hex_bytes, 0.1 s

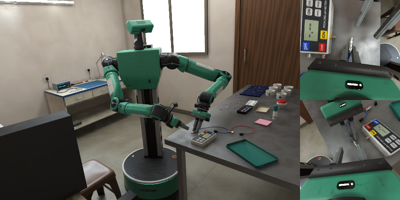R 159 549 1145, 75 61 26, 32 0 -95, 46. L 228 586 1156, -40 86 -31, -62 -1 79, 13. Camera 1422, -3 30 95, 100 9 0

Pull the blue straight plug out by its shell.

80080080080080080095781B81C7F97D180887BFFF
